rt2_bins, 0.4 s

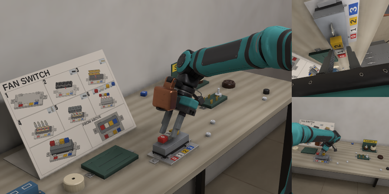R 481 -100 73, 8 56 -83, -99 14 0, 31. Camera -122 951 715, 50 -77 -39, -84 -54 -3

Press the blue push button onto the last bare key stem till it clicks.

0 162 90 144 134 128 93 166
